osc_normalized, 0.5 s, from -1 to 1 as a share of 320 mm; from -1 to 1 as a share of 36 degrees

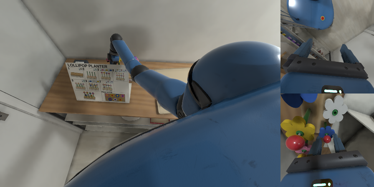R 714 -214 143, 6 33 -94, -98 22 2, 40. L 137 215 44, 0 0 -100, 0 100 0, 94. Base. Camera 84 -38 794, 41 -29 -87, -58 -82 0

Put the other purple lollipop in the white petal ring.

[0.000, 0.000, 0.046, 0.000, 0.000, 0.000, 0.15, 0.000, 0.000, 0.000, 0.000, 0.000, 0.000, -1.00, 0.000, 0.000, 0.000]
